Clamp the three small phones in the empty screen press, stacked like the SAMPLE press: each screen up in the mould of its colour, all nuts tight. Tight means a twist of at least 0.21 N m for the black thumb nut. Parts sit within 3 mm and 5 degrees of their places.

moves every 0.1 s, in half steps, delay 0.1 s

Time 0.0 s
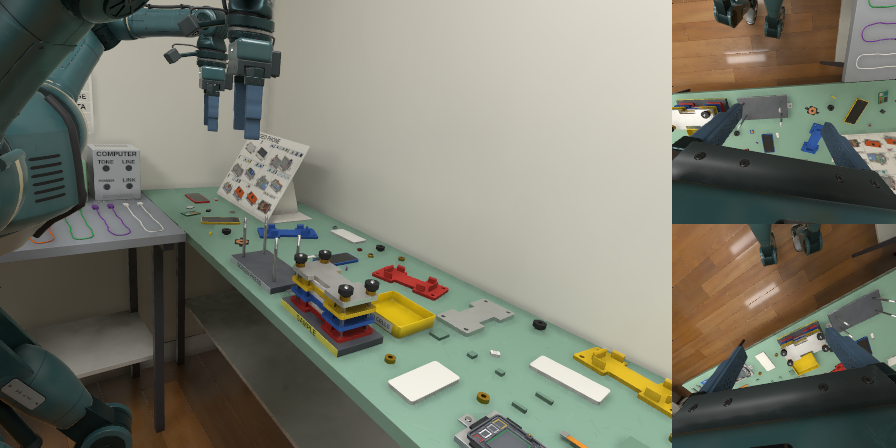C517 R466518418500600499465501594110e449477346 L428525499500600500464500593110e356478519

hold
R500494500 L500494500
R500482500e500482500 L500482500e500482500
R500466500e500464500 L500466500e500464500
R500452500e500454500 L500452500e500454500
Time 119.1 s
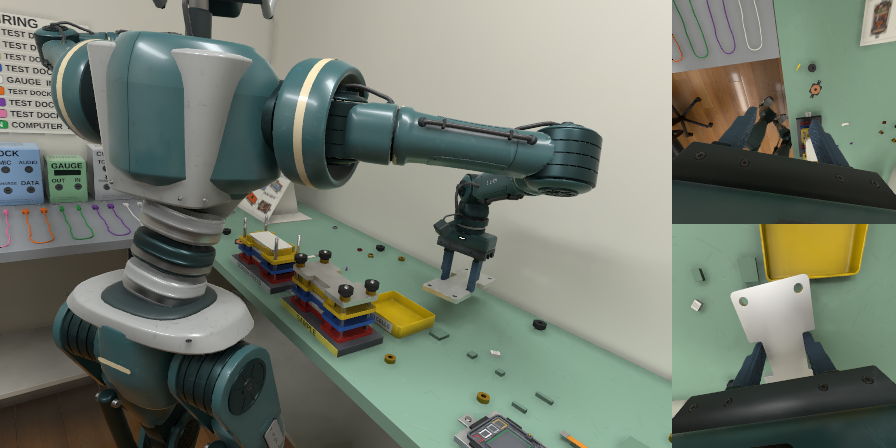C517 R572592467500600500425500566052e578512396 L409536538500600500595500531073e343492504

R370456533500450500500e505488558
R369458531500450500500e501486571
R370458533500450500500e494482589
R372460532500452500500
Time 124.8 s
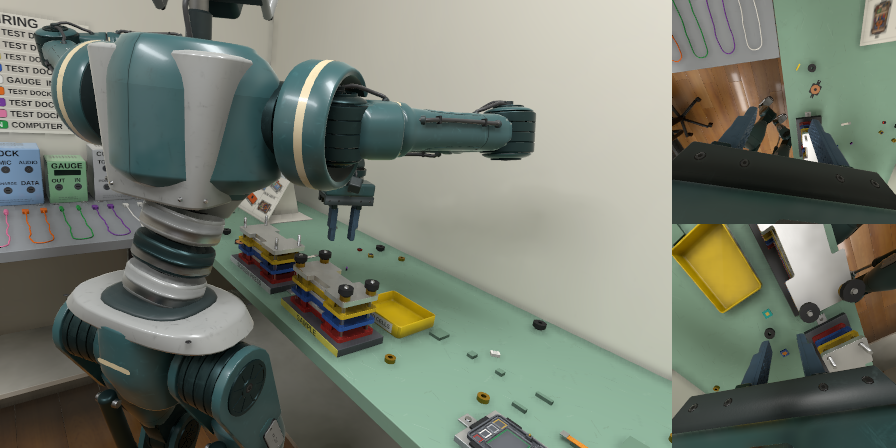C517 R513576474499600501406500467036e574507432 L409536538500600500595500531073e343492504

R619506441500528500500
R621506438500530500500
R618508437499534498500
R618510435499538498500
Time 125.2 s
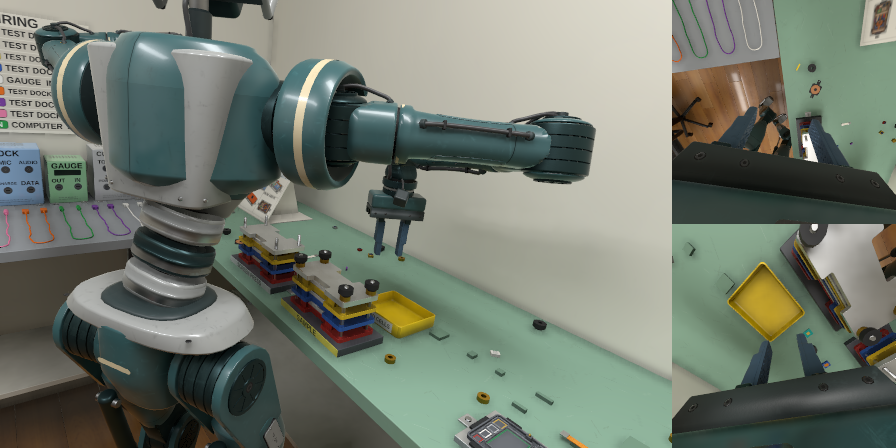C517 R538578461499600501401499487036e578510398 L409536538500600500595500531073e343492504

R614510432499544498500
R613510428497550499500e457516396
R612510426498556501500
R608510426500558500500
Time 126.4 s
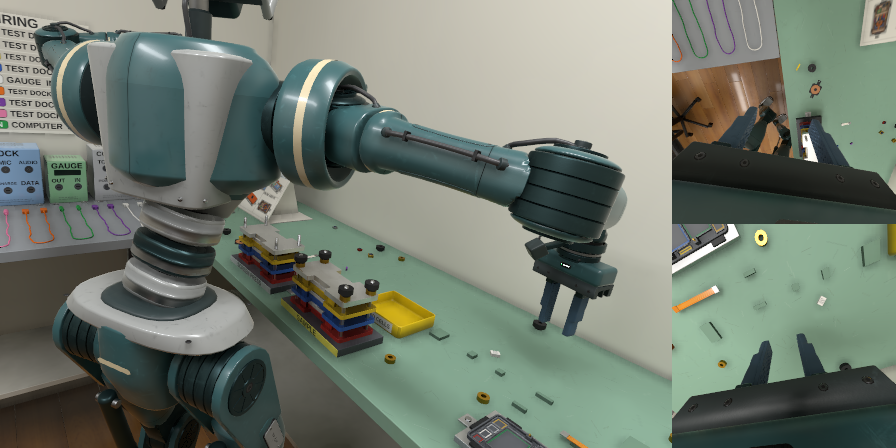C517 R608585409499600500464499593036e559517355 L409536538500600500595500531073e343492504

R606512420500566500500e522498527
R605512423500566500500e530500540
R597518430499562498500e536498549
R586526435499556498500e542492564
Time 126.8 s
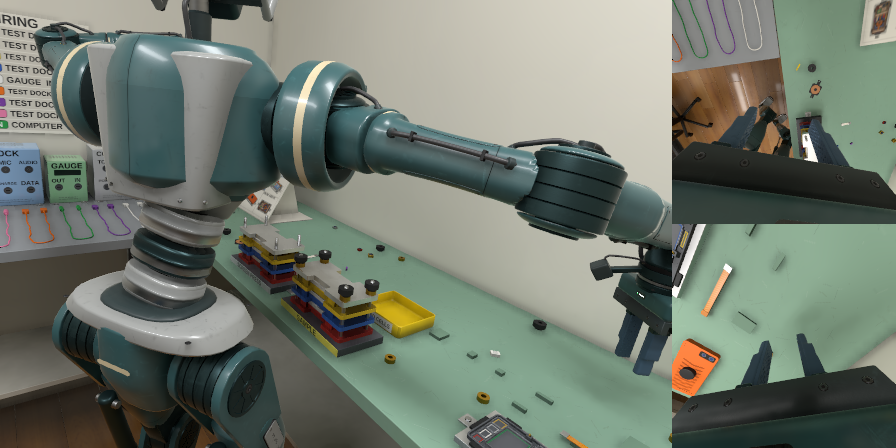C517 R627588394499600501507499600036e563517360 L409536538500600500595500531073e343492504

R566538452497540499500
R540550476499522498500
R519560494499510498500
R509554497499504496500
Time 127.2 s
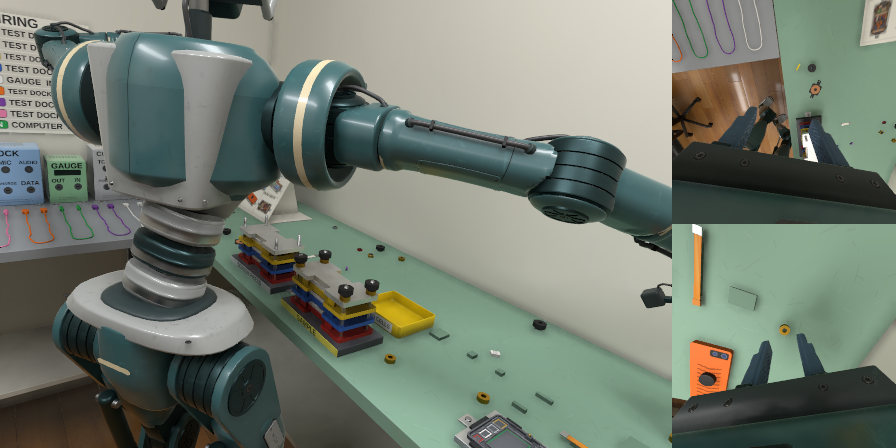C517 R640596383499600501536500593036e571515374 L409536538500600500595500531073e343492504

R508542499
R504526499
hold
hold
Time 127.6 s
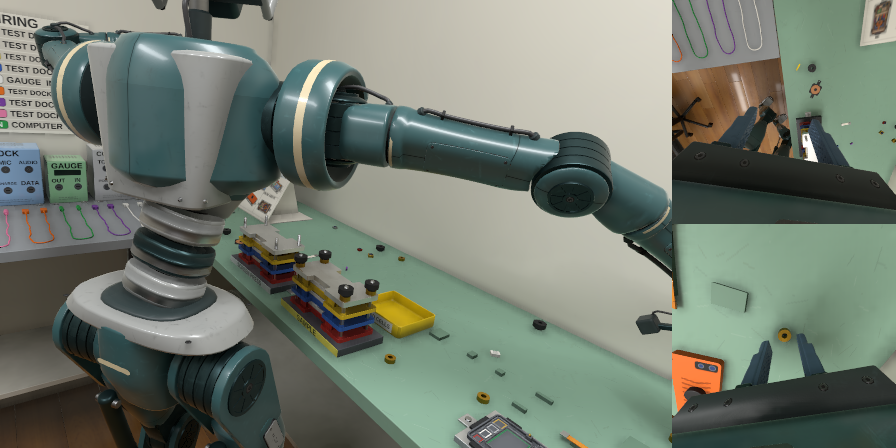C517 R642605383500600500538500593036e575515384 L409536538500600500595500531073e343492504

hold
hold
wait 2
R497512503
R495526504
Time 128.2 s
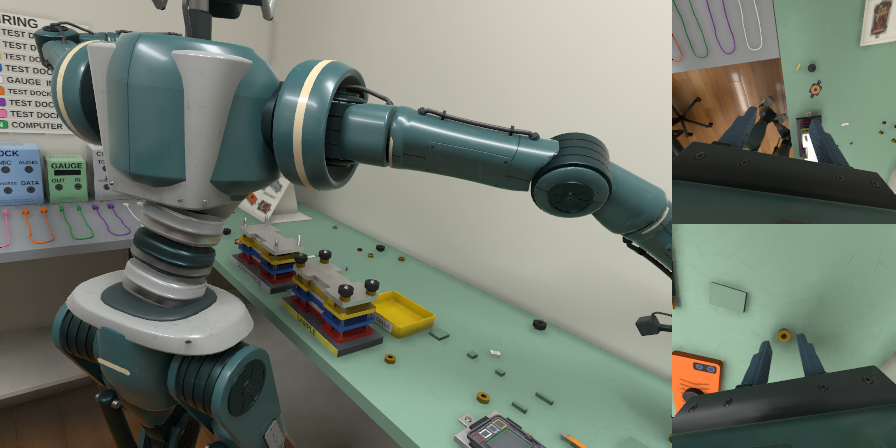C517 R642605383500600500538500593036e575516384 L409536538500600500595500531073e343492504

R497528503
R498522501
R500512500
hold
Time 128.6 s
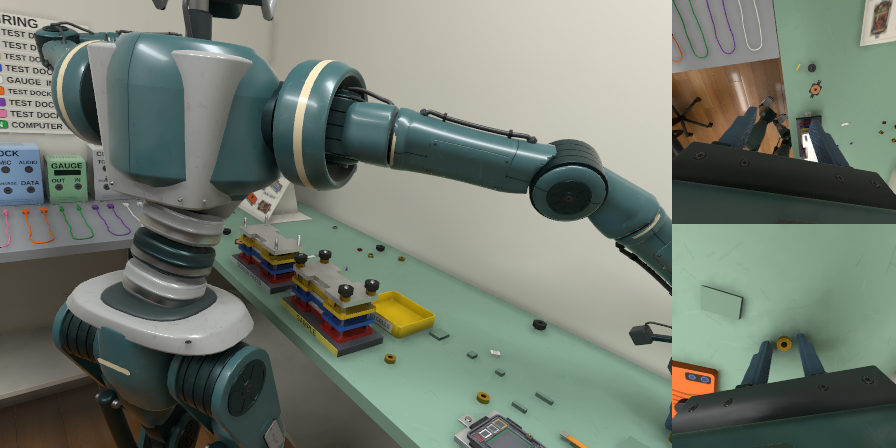C517 R641610383500600500538500593036e576518388 L409536538500600500595500531073e343492504

hold
hold
R500500500498500501464
hold
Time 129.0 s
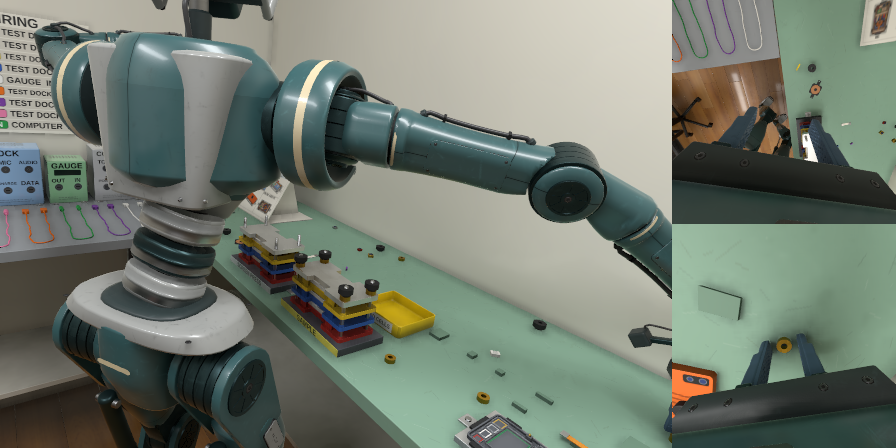C517 R641611383500600500538500593035e576518388 L409536538500600500595500531073e343492504

R500502500500500500500
hold
hold
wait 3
R498478501
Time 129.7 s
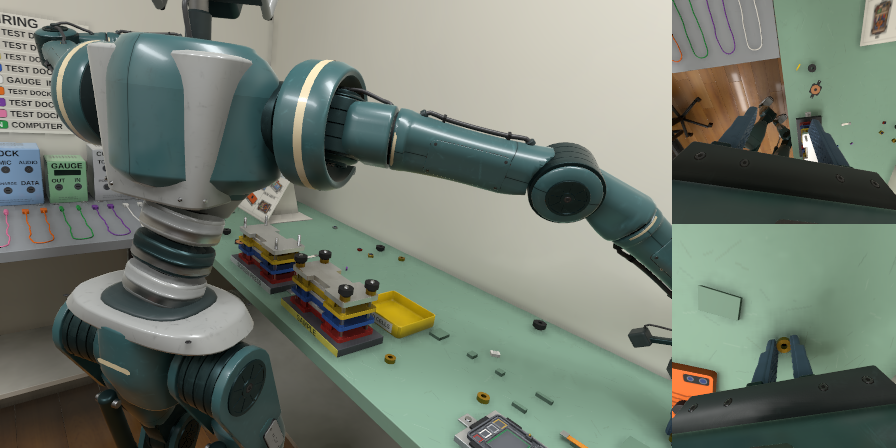C517 R641611383500600500538500593019e576519388 L409536538500600500595500531073e343492504

R494458502501498502500
R482452510501492502500e476480422
R473454520501486502500e470488417
R474452523499484498500e470488430 Le499498498
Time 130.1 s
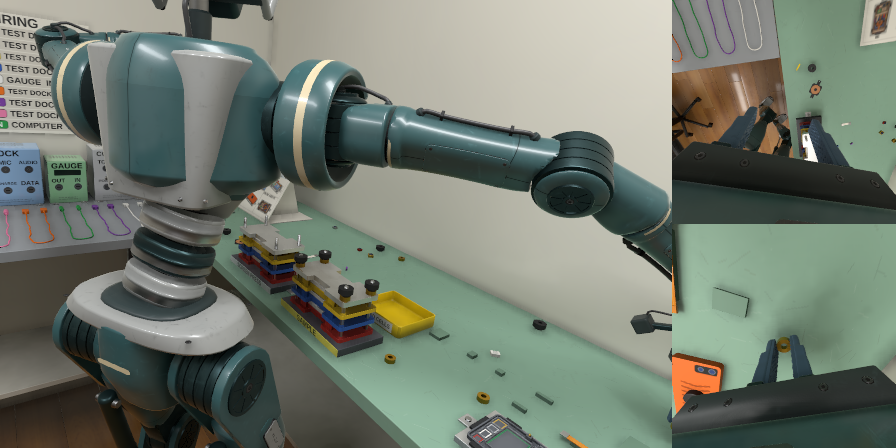C517 R639603385499600501534500594018e571514374 L409536538500600500595500531073e343492504

R461454530497478499500
R432464550500462500500
R410472572503450501500
R396476581500444500500e470490455
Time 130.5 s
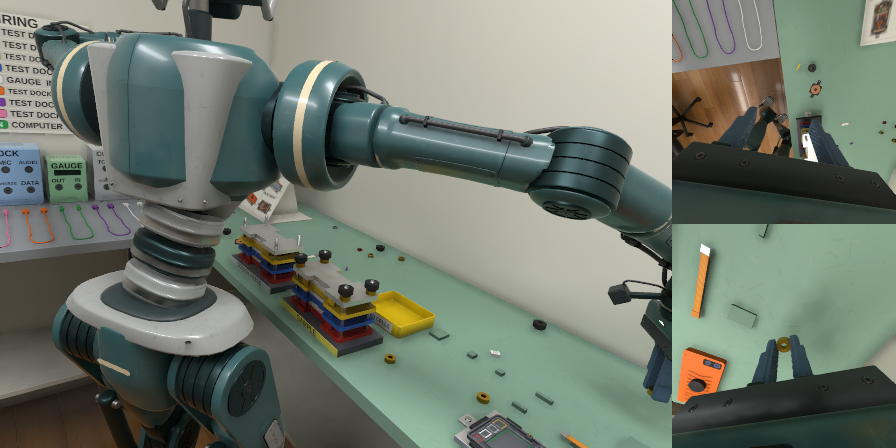C517 R630595392500600500518500598018e566512364 L409536538500600500595500531073e343492504

R391478585500442500500e477496468
R391480585501442502500e485500480
R391482585501440504500
R391482583499440503500
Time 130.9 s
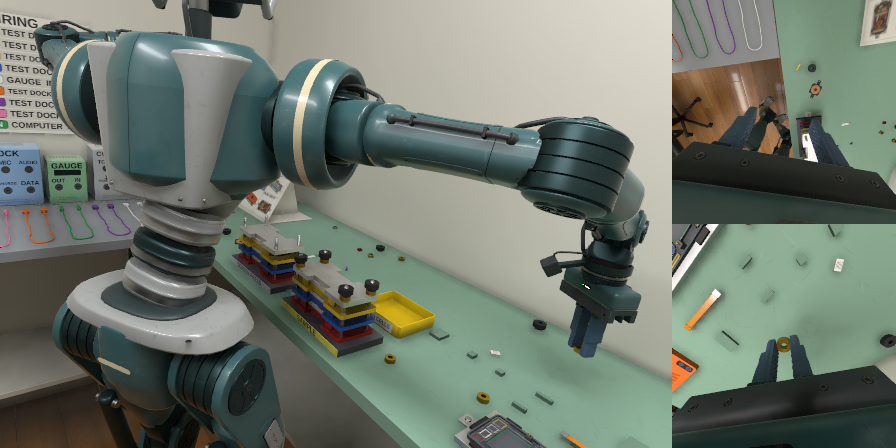C517 R609590409501600500477500597018e560511356 L409536538500600500595500531073e343492504

R389482584499440503500
R391480583501442502500e518504523
R393480584501440502500e524508534
R391480585501440502500e533508548
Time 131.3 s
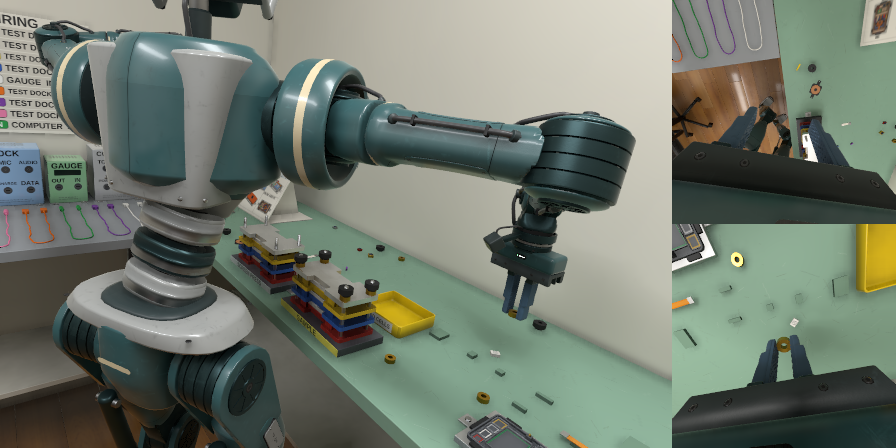C517 R587585427501600500438501579018e562510359 L409536538500600500595500531073e343492504

R391480583501440502500e540506563
R391478583501442502500e543508578
R391478583500444500500
R391480579500446500500
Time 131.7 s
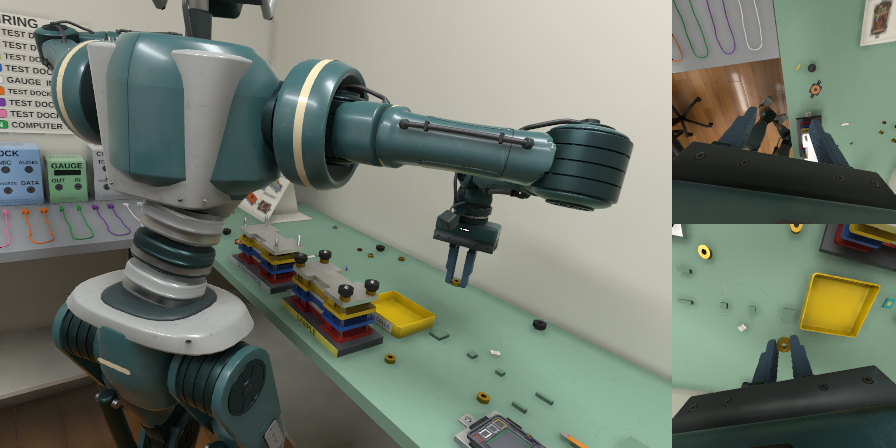C517 R564581445500600500411500545018e570511371 L409536538500600500595500531073e343492504

R387482578501448502500
R389484573499454503500
R385484572498458501500e514502649
R384486569500462500500e498498652
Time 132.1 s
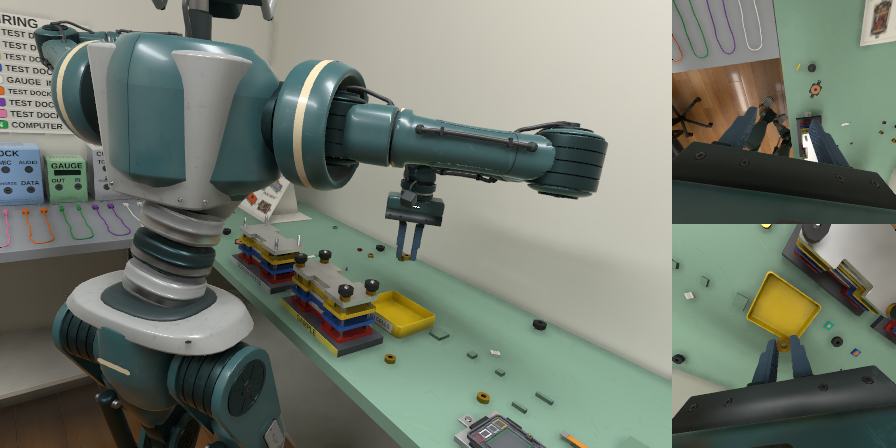C517 R541577461500600500400500509018e578513397 L409536538500600500595500531073e343492504

R381486567501464502500e482494654
R382490563501470502500
R379490562501472502500
R377490560500474500500
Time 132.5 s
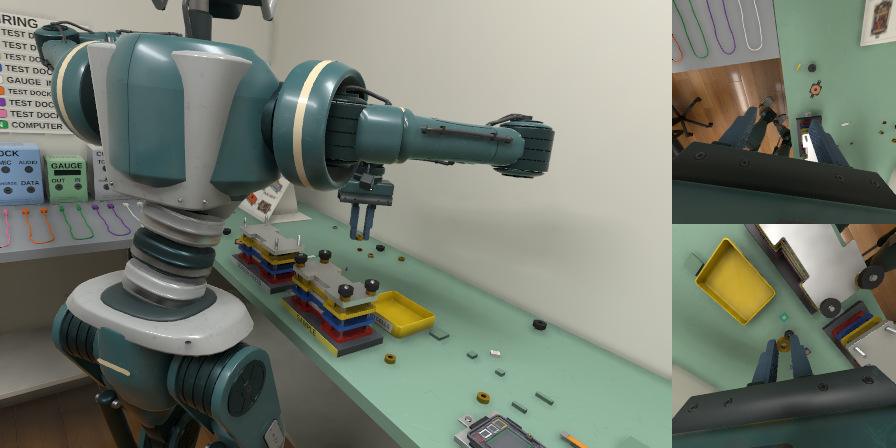C517 R516574476500600499401500483018e575512430 L409536538500600500595500531073e343492504

R377490560502476499500
R377490560503476501500
R379492560501474502500
R379492560501474502500
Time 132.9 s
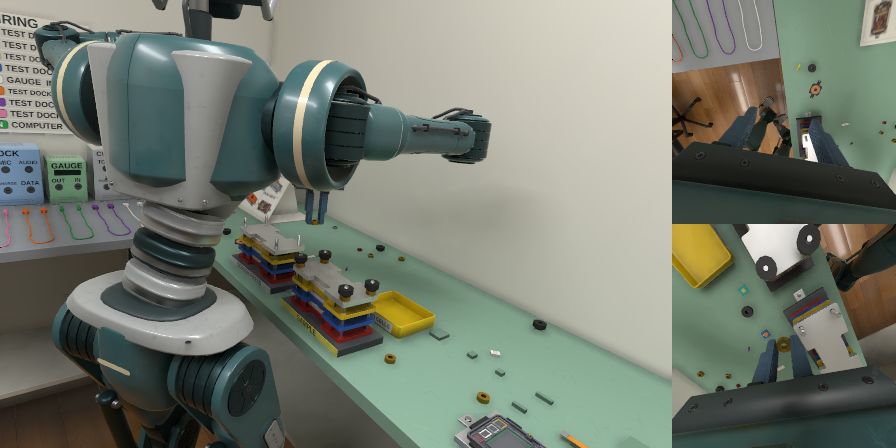C517 R490572489501600500406501465018e558513458 L409536538500600500595500531073e343492504

R377490562501474502500e388490582
R379490562503476501500
R387494559503476501500
R401506550503480501500
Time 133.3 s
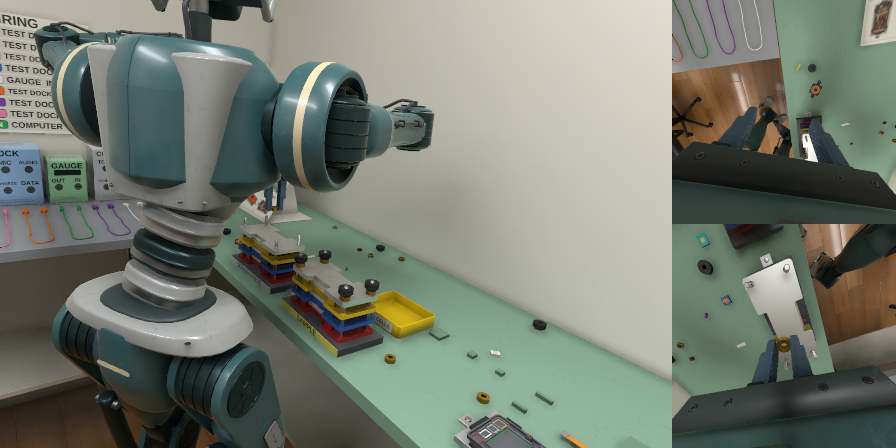C517 R465570502500600500414500448018e535512476 L409536538500600500595500531073e343492504

R422520539501484502500
R461530522
R491532510
R503520503502500499500
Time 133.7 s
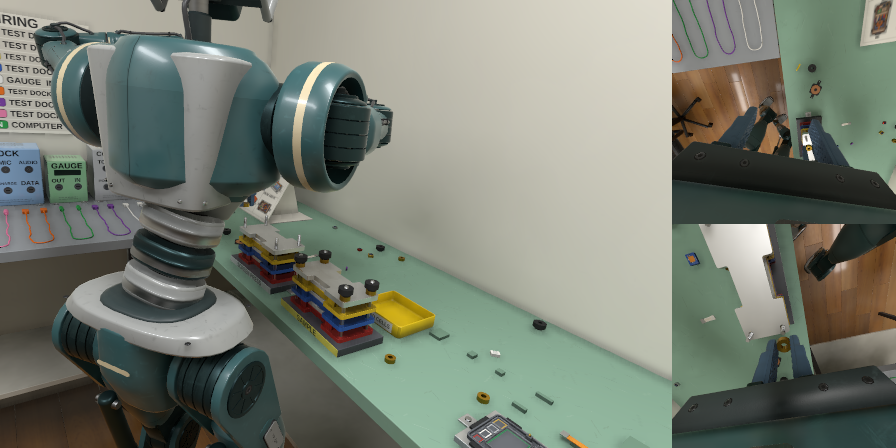C517 R448573510500600499421499439018e518514482 L409536538500600500595500531073e343492504

hold
hold
hold
hold
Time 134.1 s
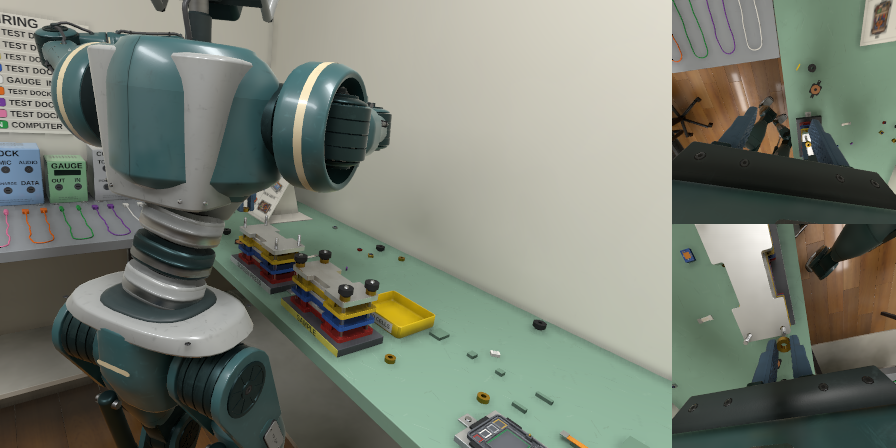C517 R449576510500600500421500439018e518515482 L409536538500600500595500531073e343492504

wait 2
R503508497
R504516494
R504518494
R501516497
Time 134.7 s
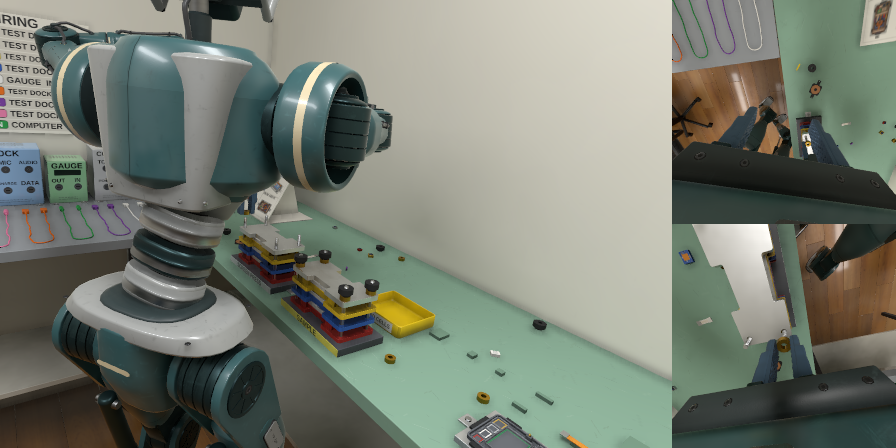C517 R449578509500600500421500439018e518516482 L409536538500600500595500531073e343492504

R500514500
R500514500
R500520500
R500526500
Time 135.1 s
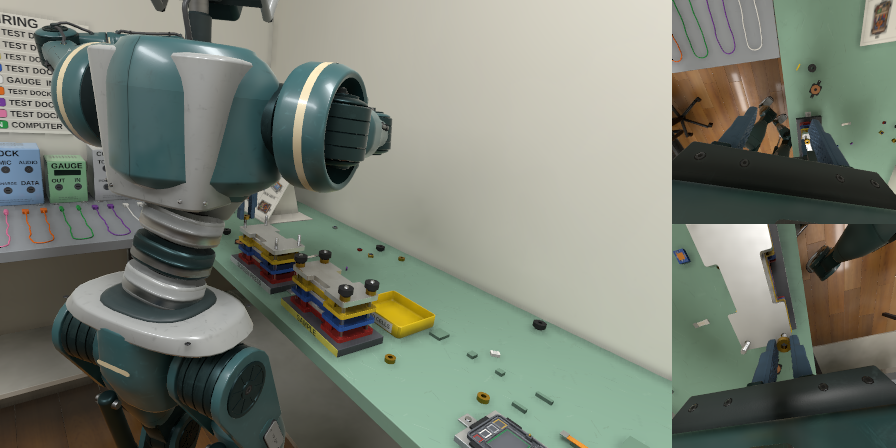C517 R449581509500600500421500439018e519517481 L409536538500600500595500531073e343492504

R500526500
R500522500
R500514500
hold
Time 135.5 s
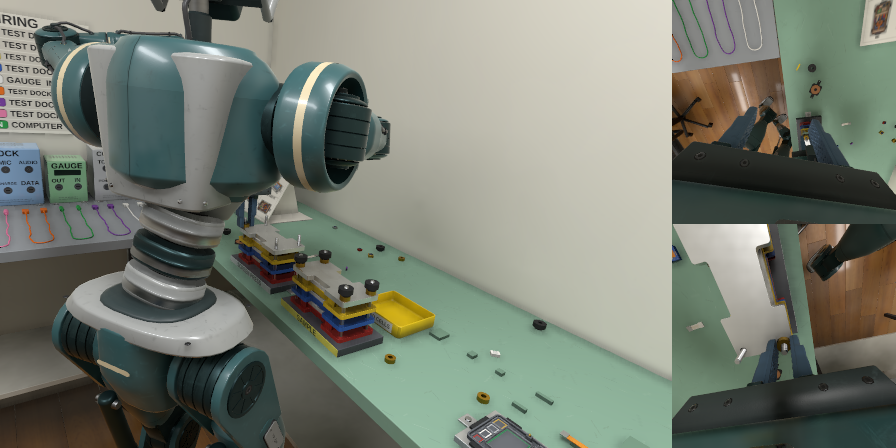C517 R449586509500600500421500439018e518520481 L409536538500600500595500531073e343492504

hold
R500500500500500500515
hold
hold
hold
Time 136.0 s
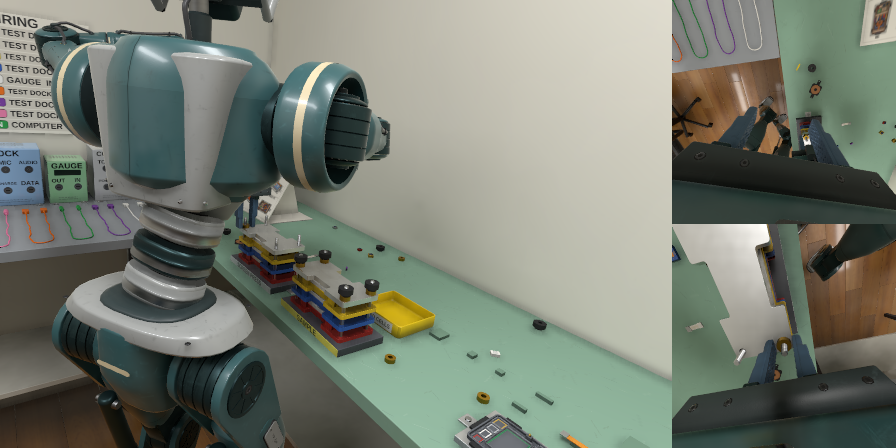C517 R449586509500600500421500439033e518520481 L409536538500600500595500531073e343492504

hold
hold
R500478500
R507456502500502500500
R528436509502512499500
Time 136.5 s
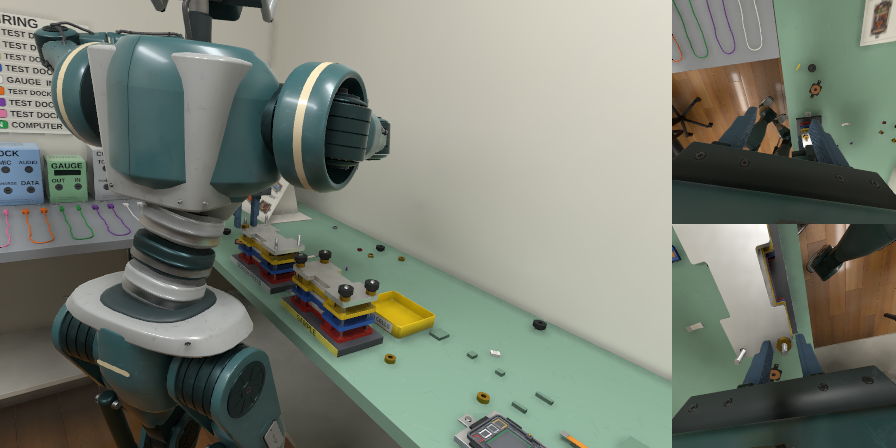C517 R449583509500600500421500439033e519518481 L409536538500600500595500531073e343492504

R555436520503522497503
R587466532505536496500
R610502539505546496500
R624528543506552494500
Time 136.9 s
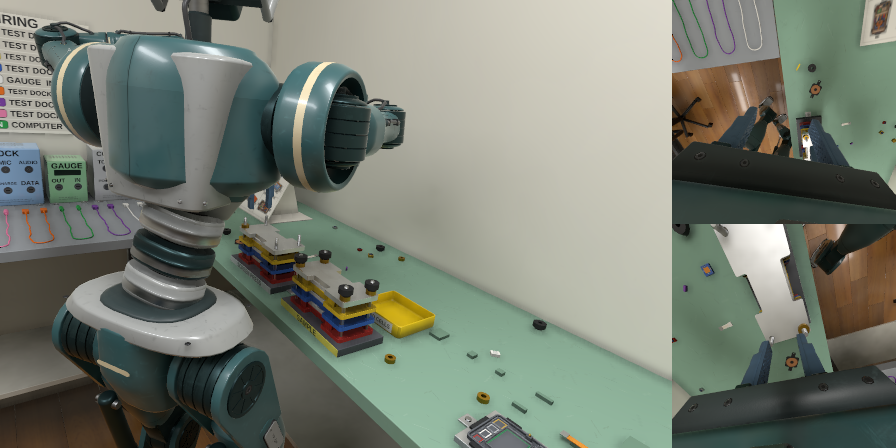C517 R463574514502600503410503456036e531513478 L409536538500600500595500531073e343492504

R624536543506552494500
R622538543509550495500
R622536543509550497500
R620536542509550497500
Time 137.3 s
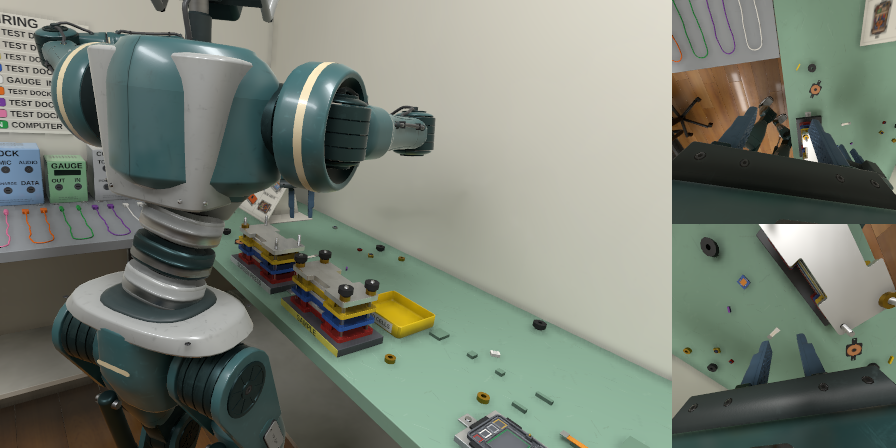C517 R486580522507600506401508488036e541515473 L409536538500600500595500531073e343492504

R622536543511550496500
R620536542512548498500
R622536542512550498500
R624536543514550497500
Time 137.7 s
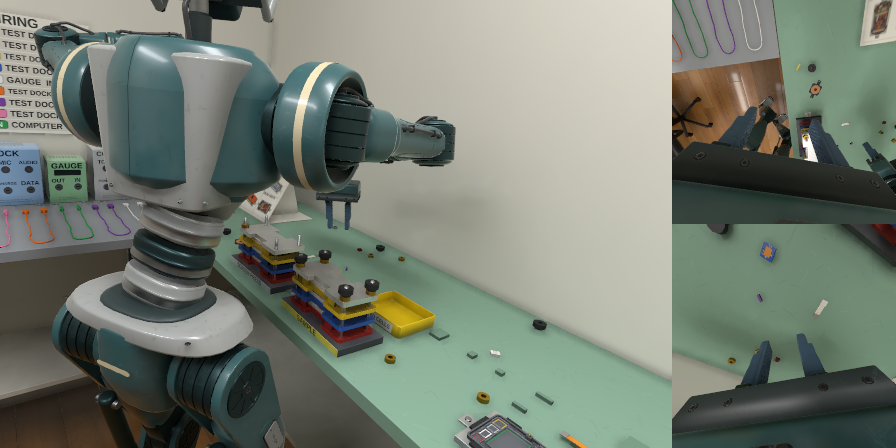C517 R515589531513599510405509529036e551519465 L409536538500600500595500531073e343492504

R620536544514548497500
R622536543515550499500
R618536543515548501500
R606532540515542499500
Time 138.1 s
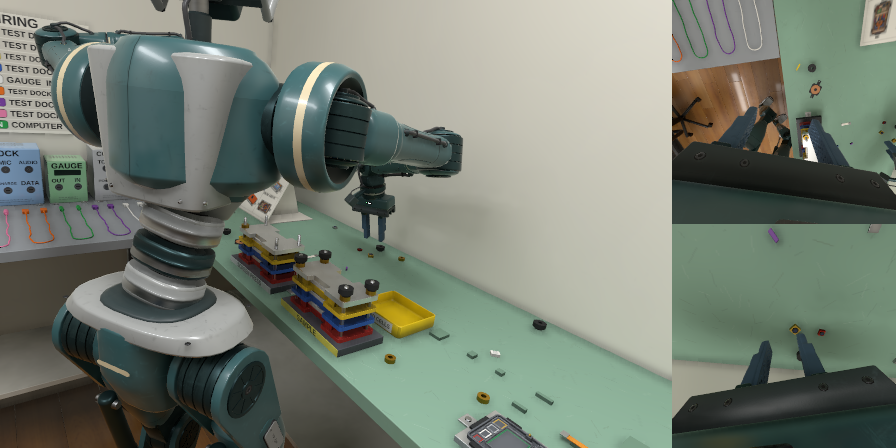C517 R541597540518597514422506562036e552524463 L409536538500600500595500531073e343492504

R590528535513536500500
R556524523511524501500
R527524512506512500500
R506516506
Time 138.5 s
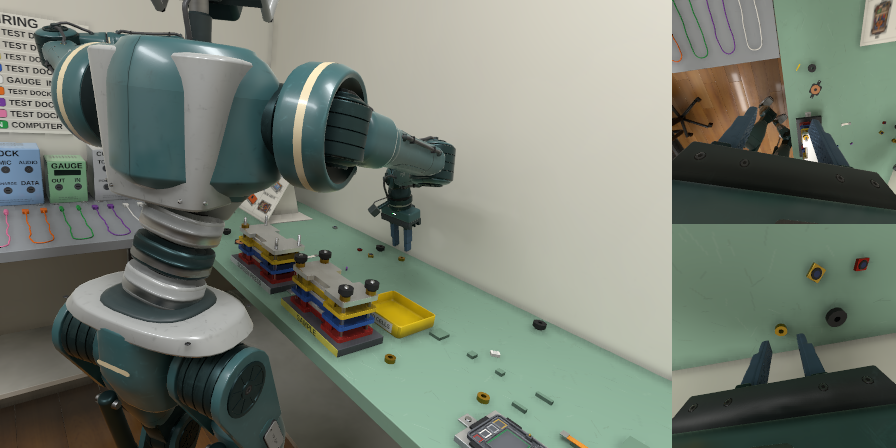C517 R557602545521596516437500578036e549528464 L409536538500600500595500531073e343492504

hold
hold
hold
hold
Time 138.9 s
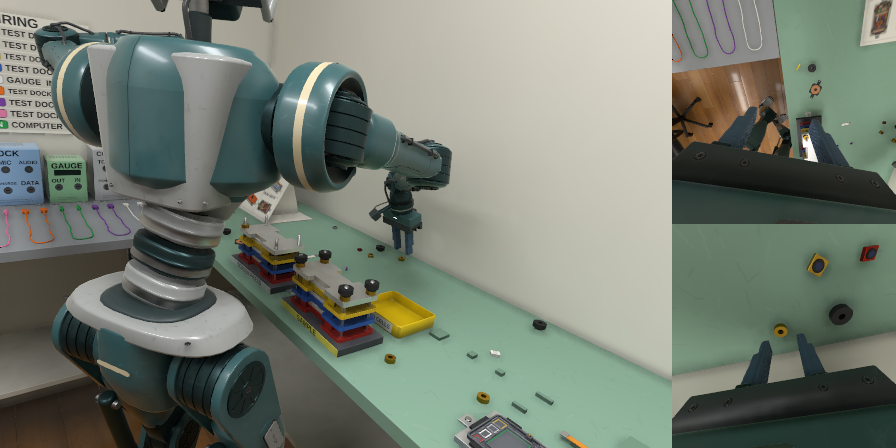C517 R558605546521596517439500579036e548529465 L409536538500600500595500531073e343492504

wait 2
R501512497
R503526497
R504532499
R502524499
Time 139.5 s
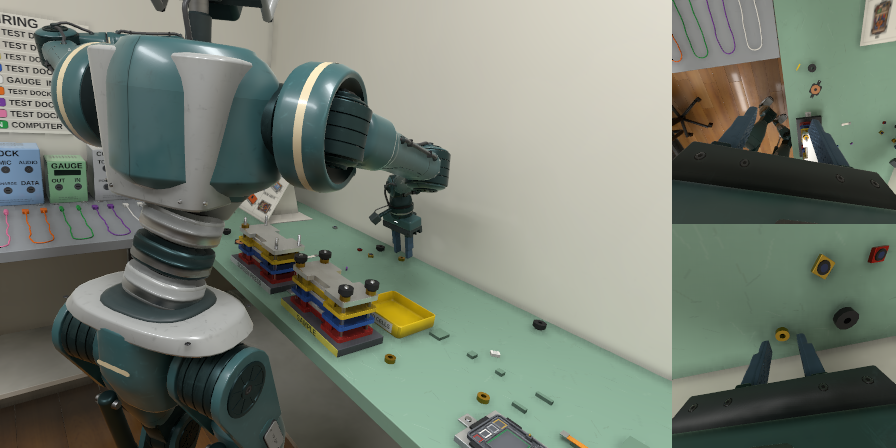C517 R559609546521596517438500579036e547531465 L409536538500600500595500531073e343492504

R500514500
hold
hold
hold
R500500500500500500464
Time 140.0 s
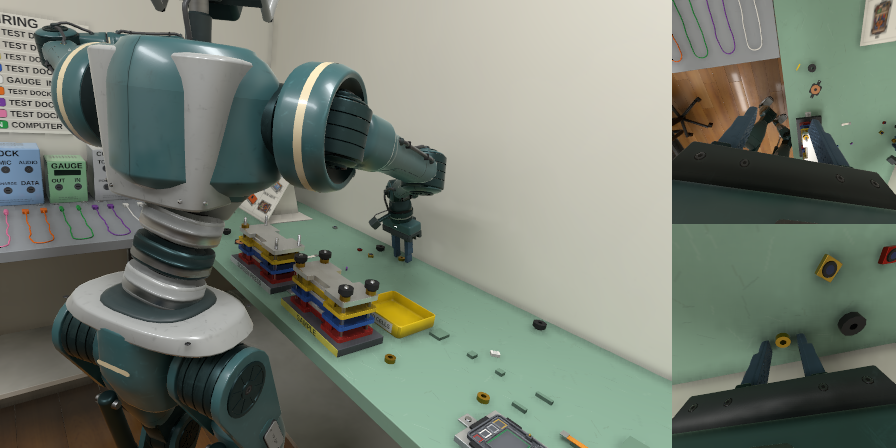C517 R559611546521596517438500579036e546532466 L409536538500600500595500531073e343492504

hold
hold
hold
hold
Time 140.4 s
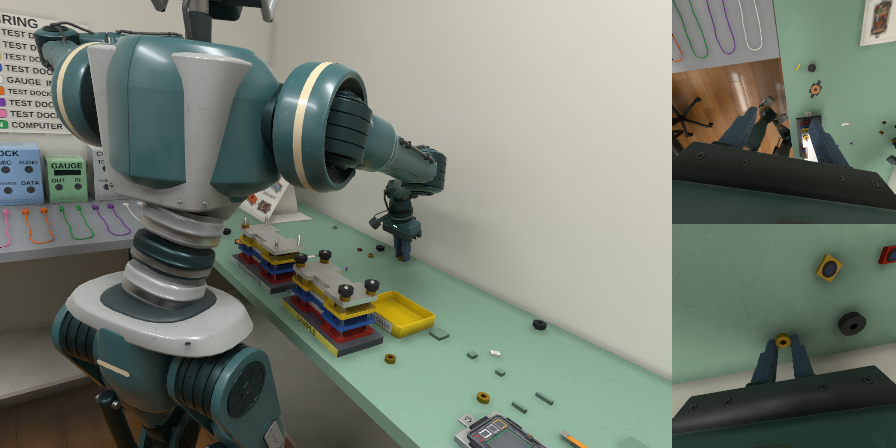C517 R559611546521596517438500579019e546532466 L409536538500600500595500531073e343492504

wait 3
R499476498
R494452496
R480428484
R459426465
